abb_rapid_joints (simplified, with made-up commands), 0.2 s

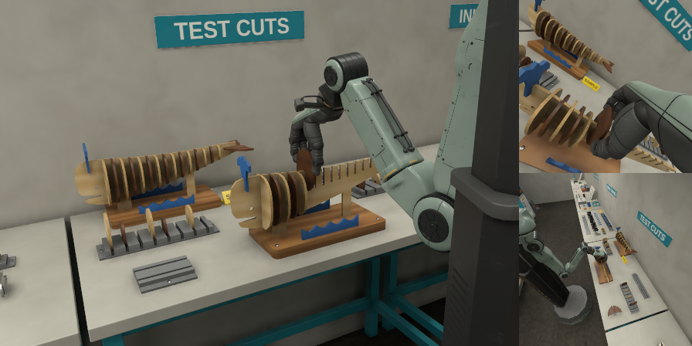R joints -35 4 135 -9 -98 9, 465 249 991, 7 2 -100, 93 36 7, 64, tips 20 14 149, 27 105 150, 5 89 148, -16 93 145. Torso joints 669. Base. Camera -574 341 1307, 95 2 -31, 1 -100 -5
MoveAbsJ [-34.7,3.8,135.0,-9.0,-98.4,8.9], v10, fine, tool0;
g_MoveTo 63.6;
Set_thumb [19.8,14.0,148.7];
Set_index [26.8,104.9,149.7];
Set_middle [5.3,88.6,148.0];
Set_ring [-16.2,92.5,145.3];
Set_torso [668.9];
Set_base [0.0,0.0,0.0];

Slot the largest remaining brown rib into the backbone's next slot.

MoveAbsJ [-34.7,2.6,134.2,-9.0,-96.4,9.2], v50, fine, tool0;
g_MoveTo 48.8;
Set_thumb [22.9,39.1,145.5];
Set_index [26.1,82.2,147.6];
Set_middle [5.3,88.4,147.9];
Set_ring [-16.3,93.1,145.2];
